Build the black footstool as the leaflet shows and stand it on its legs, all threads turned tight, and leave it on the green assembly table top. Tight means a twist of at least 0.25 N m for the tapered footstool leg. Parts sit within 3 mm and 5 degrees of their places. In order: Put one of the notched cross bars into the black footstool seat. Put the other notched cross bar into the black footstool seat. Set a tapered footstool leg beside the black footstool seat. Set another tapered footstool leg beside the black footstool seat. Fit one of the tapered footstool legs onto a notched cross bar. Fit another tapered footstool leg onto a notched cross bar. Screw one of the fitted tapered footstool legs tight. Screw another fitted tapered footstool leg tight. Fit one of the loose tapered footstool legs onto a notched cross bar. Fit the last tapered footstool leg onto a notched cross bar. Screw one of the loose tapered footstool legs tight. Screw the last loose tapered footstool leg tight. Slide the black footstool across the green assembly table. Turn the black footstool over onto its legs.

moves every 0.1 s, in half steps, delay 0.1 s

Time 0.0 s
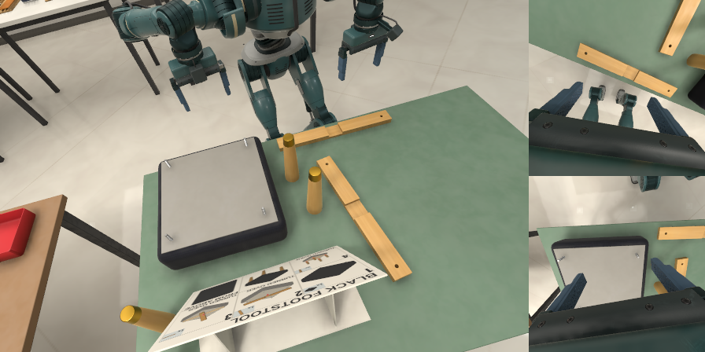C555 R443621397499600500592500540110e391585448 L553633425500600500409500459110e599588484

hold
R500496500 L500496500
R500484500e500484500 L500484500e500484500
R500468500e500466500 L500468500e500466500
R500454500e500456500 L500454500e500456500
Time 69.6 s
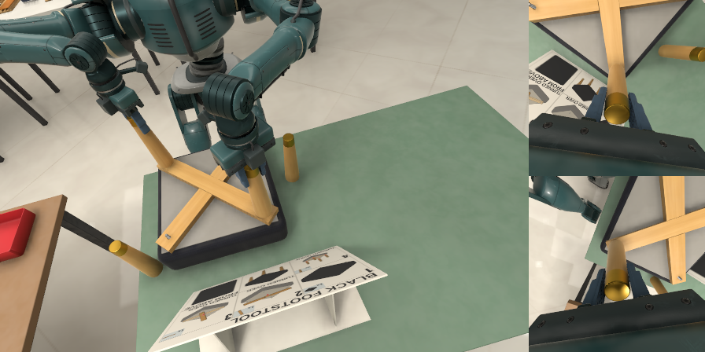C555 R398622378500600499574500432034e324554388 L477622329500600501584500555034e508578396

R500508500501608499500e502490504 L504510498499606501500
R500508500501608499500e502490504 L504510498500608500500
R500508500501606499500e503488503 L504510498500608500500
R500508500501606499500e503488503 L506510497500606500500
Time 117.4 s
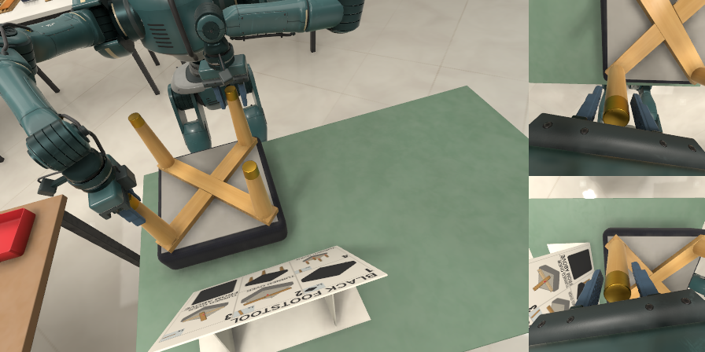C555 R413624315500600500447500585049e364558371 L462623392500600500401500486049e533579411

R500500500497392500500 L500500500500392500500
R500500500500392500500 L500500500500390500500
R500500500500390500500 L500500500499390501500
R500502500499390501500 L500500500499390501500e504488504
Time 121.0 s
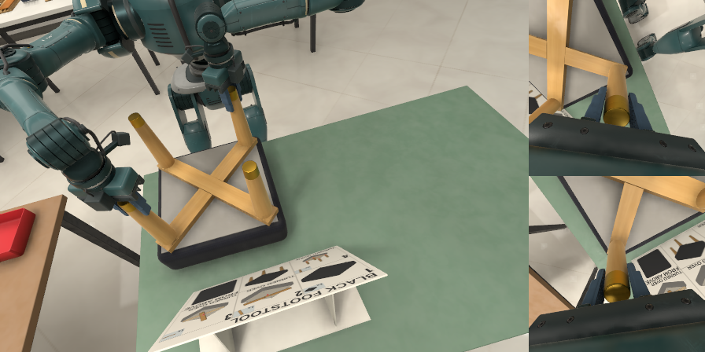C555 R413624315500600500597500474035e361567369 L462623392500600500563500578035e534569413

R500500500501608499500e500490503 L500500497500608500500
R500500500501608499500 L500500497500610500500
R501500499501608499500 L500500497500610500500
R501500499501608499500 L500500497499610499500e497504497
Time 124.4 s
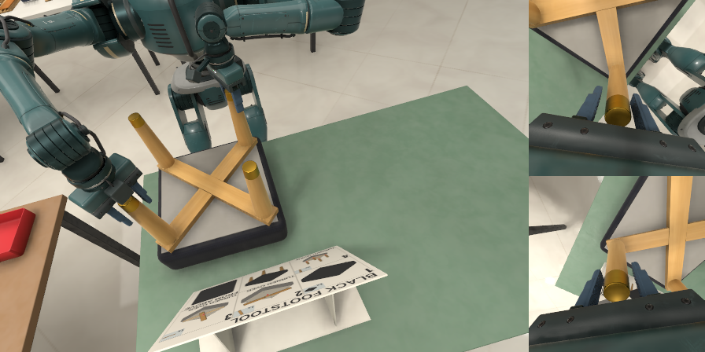C555 R413623315500600500550500587049e366555372 L462623392500600500442500581049e533580411

R500500500500414500500 L500500500500414500500
R500500500500396500500 L499500501500396500500
R500500500500392500500 L499500501500392500500
R500500500499392501500 L500500500500392500500
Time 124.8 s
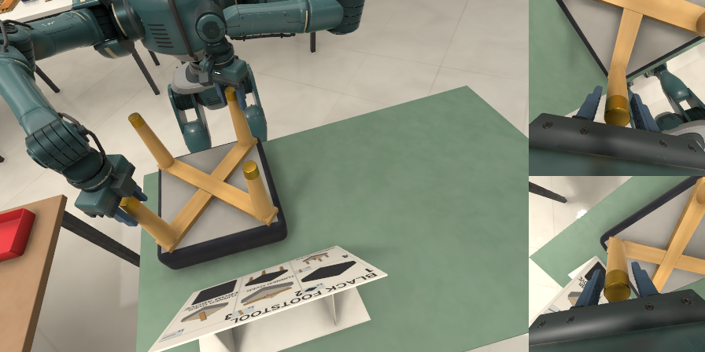C555 R413623315500600500499500600049e365557371 L462623392500600500409500541049e533580411

R500500500497394500500 L500500500500392500500
R499502501500392500500 L500500500501392501500e503490503
R499500499500392500500 L500500500501392501500
R501500499499392499500 L500500500500392500500
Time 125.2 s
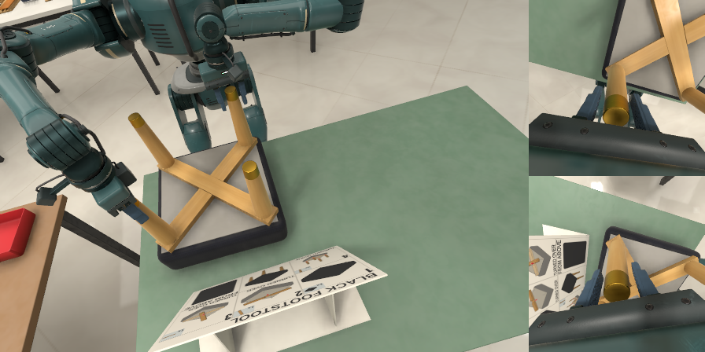C555 R413624315500600500427500568049e363559371 L462623392500600500408500461049e533578412

R500500500497392500500e496502499 L500500500500392500500
R499500501499392501500 L500500500500392500500
R500498500499394501500 L500500500500392500500
R500502500500392500500 L500500500499392501500
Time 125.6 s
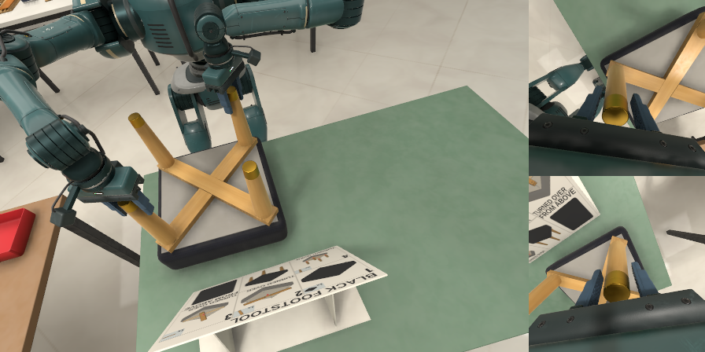C555 R413624315500600500402500483049e362562370 L462623392500600501475501403049e534576412

R500500500500392500500 L500500500500392500500e504484504
R500500500500392500500 L500500500500392500500
R500500500499392499500 L500500500500392500500
R500500500499392499500 L500500500500392500500
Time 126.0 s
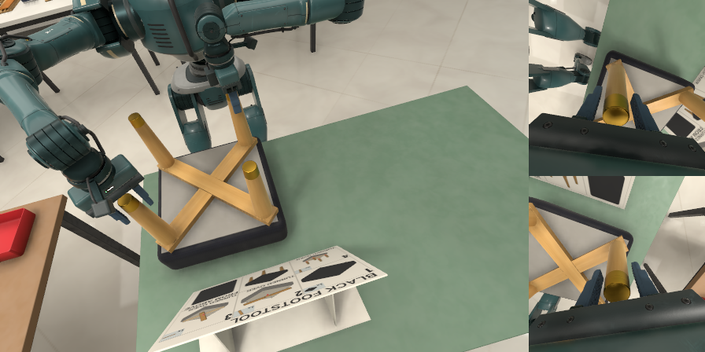C555 R413624315500600500437500422049e362563370 L462623392500600500545500411049e534574412

R500500500499392501500 L500500500500392500500
R500500500499392501500 L500500500500392500500
R500500500500392500500e500502500 L500500500500392500500
R500500500500392500500 L500500500500392500500
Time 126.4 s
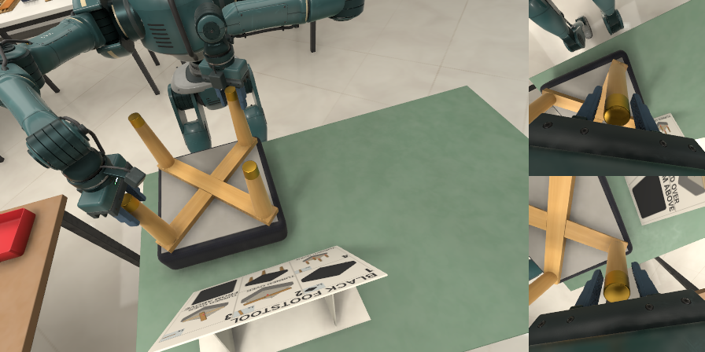C555 R413624315500600500514500401049e361565369 L462623392500600500596500472049e534573413

R501500499499392501500 L500500500500392500500
R500500500499392501500 L500500500500392500500e500484503
R500500500500390500500 L500500500500392500500
R500500500500392500500 L499500501500392500500
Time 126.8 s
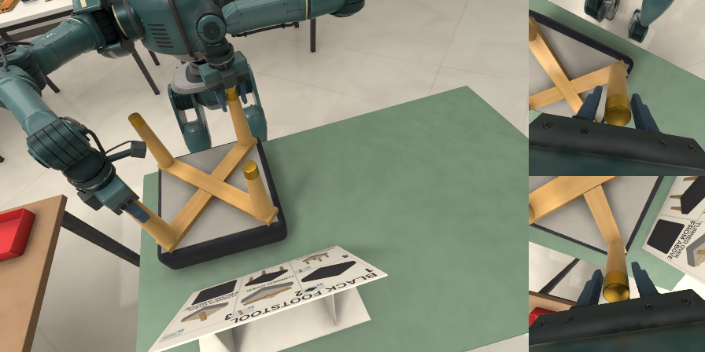C555 R413624315500600500582500442049e361566369 L462623392500600500586500551049e534570413

R500500500500394500500 L500500500500392500500
R500500500500392500500 L500500500500392500500
R500500500500398500500 L500500500500398500500
R500500500500436500500 L500500500500436500500
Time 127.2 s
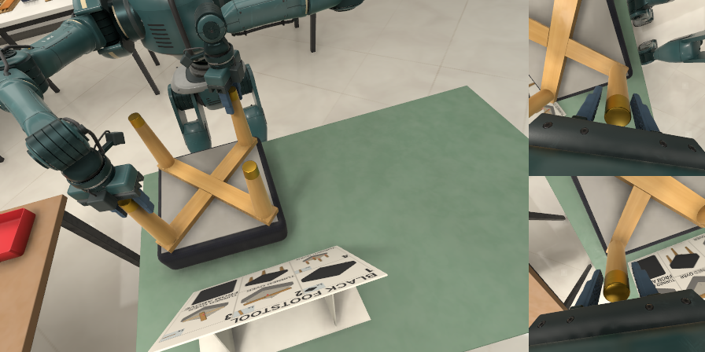C555 R413623315500600500598500520049e361568369 L462623392500600500522500598049e534568413

R499500499
hold
hold
R500500500500500500460 L500500500500500500460
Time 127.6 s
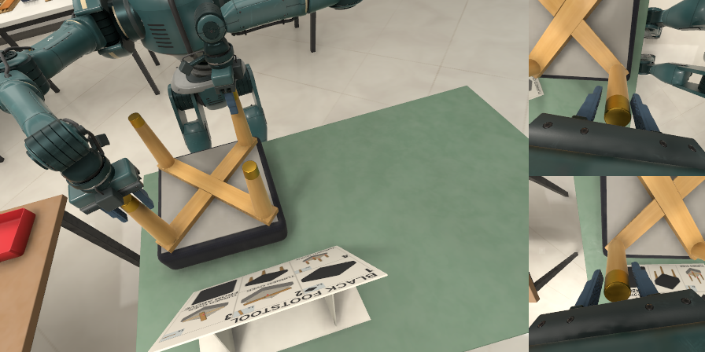C555 R413624315500600501588500547049e361569369 L462623392500600500494500600049e534567413

R501500501500500500460 L500500500500500500460
R501500501500500500460 L500500500500500500460
R500500500500500500461 L500500500500500500461
hold
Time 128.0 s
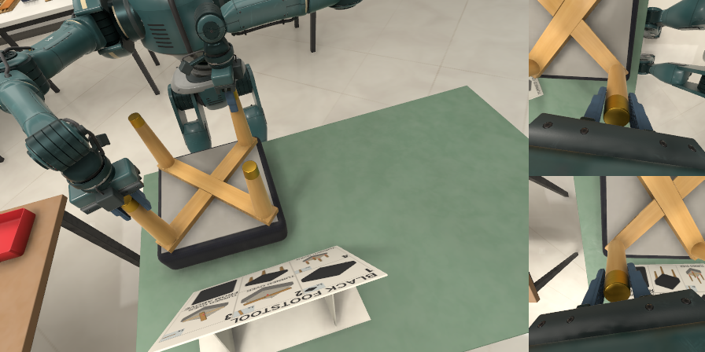C555 R413624315500600501588500547035e361569369 L462623392500600500494500600035e534567413

hold
R500500500500508500500 L499500499500508500500
R500500500500544500500e499490501 L499500499500546500500e500498500
R500500500500584500500 L500500497500586500500
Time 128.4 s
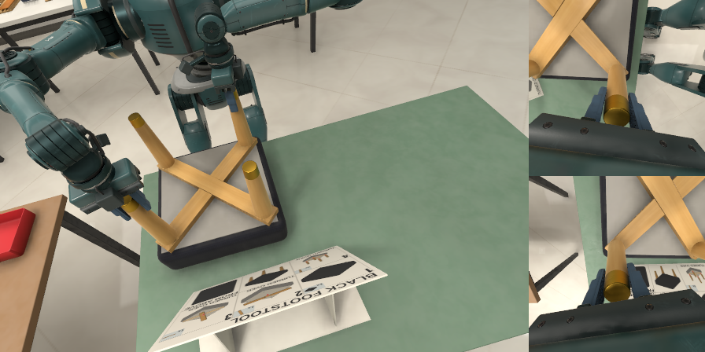C555 R413624315500600501589500545035e361569369 L462623392500600500496500600035e534567413

R500500500500604500500 L500498497500604500500
R500500500500606500500 L500498497500606500500
R500500500500608500500 L500498497500608500500
R500500500501608499500 L500498497500610500500
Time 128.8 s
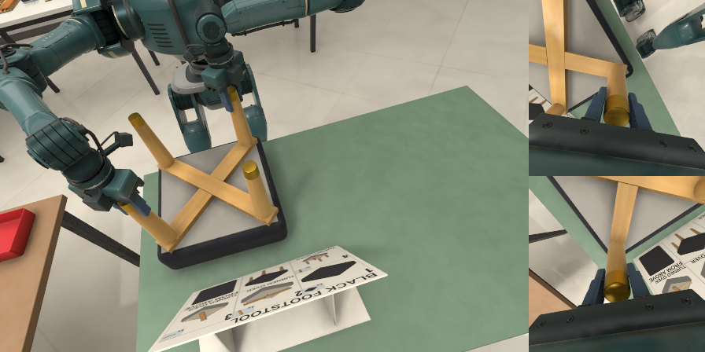C555 R413624315500600500597500476035e361567369 L462623392500600500562500579035e534569413

R500500500501608499500 L500498497500610500500
R500500500501608499500e504488501 L500498497500608500500e499504499
R501500499501608499500 L500498497500608500500
R501500499501606499500 L500498497500608500500
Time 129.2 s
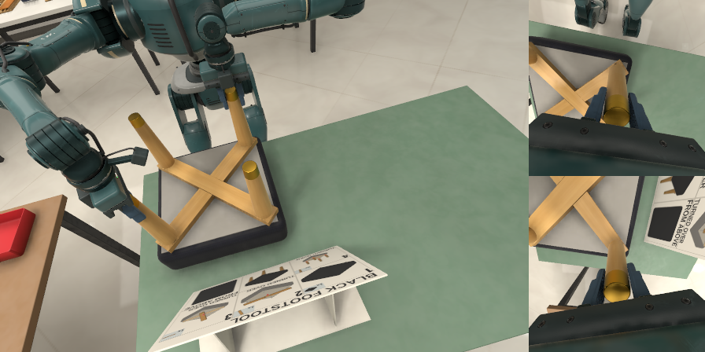C555 R413624315500600500549500413035e361566369 L462623392500600500600500509035e534572413

R501498499500606500500 L500498497500608500500
R501498499501608499500 L500498497499608499500
R501498499501608499500 L500498497499610501500e500504500
R501498499501606499500 L500498497499608501500
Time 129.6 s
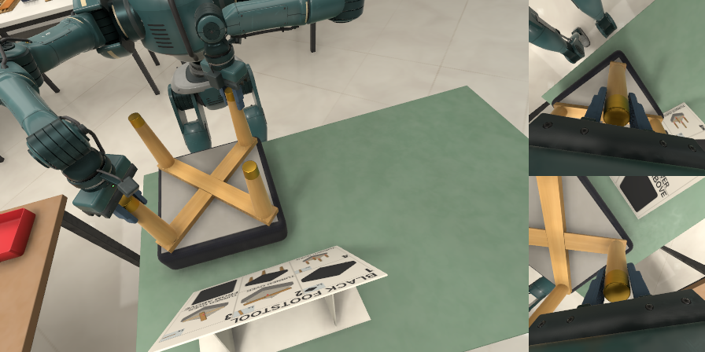C555 R413624315500600499470499405035e361564370 L462624392500600501575500434035e534574412

R501498499501606499500 L499498499499606501500
R501498499501608499500e507488501 L499498499500606500500
R501498499501608499500 L499498499500608500500
R501498499501606499500 L499498499500608500500
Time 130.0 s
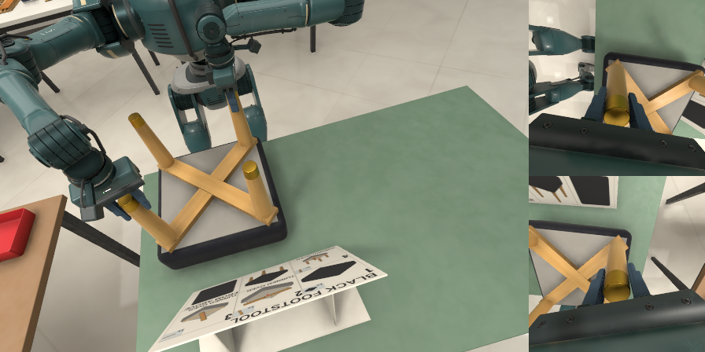C555 R413624315499600500410499456035e362562370 L462624392500600500504500400035e534576412

R501498499500608497500 L499498499500608500500
R501498499500608497500 L499498499500608500500e499502499
R501498499500608497500 L499498499500608500500
R501498499500608497500 L499498499500608500500
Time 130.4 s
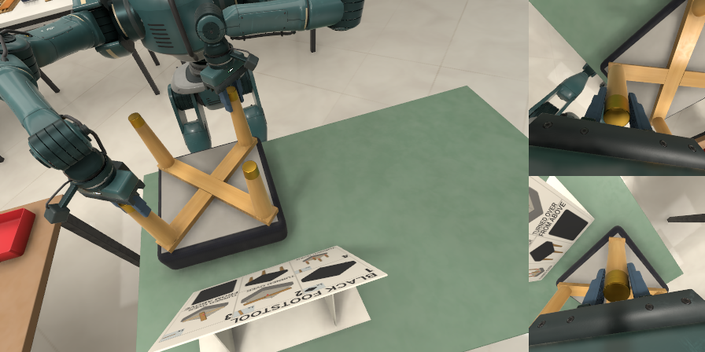C555 R413624315499600500406499534035e363560370 L462624392500600500430500429035e533578412

R501498499500606497500e504484504 L499496499500606500500
R501498499500608497500 L500496497500608500500
R501498499499608499500 L500496497500608500500
R500498500499606499500 L500496497500606500500
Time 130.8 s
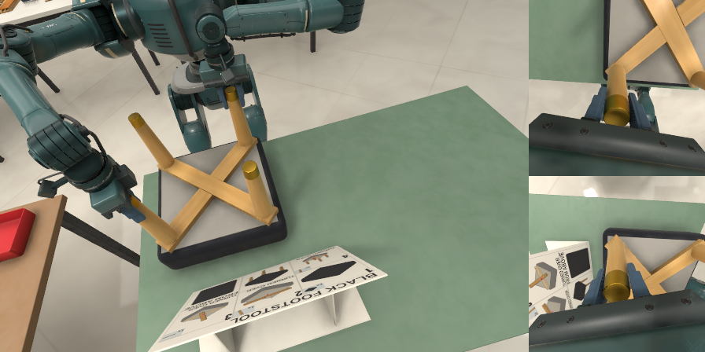C555 R413624315500600501461499592035e364558371 L462624392500600500400500502035e533580411

R500498500500608500500 L500496497500608500500e499502499
R500498500500600500500 L500496497499600501500
R500498500500562500500 L500496497499562501500
R500498500500522500500 L500496497499522501500
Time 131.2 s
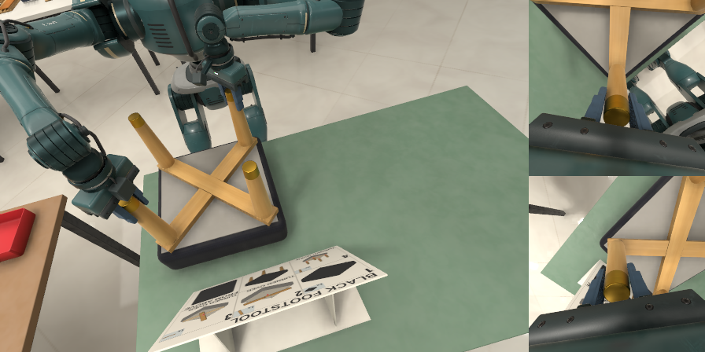C555 R413624315500600500543500591035e365555372 L462624392500600500435500576035e533581411

hold
hold
R500498500500500500514 L500496497500498500514
hold
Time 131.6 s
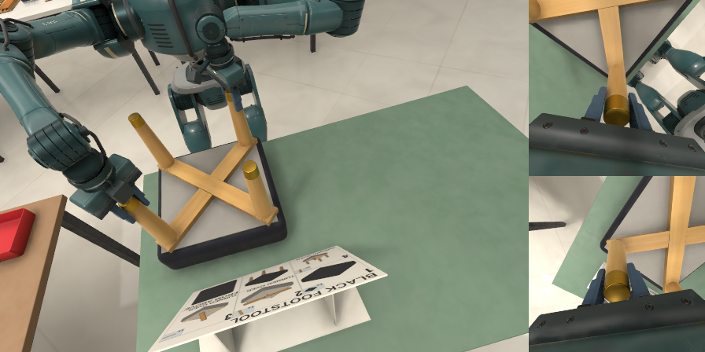C555 R413624315500600500546500589035e365555372 L462624392500600500439500579035e533581411

hold
hold
R500502500500492500500 L500500500500492500500
R500500500500454500500 L500500500500456500500
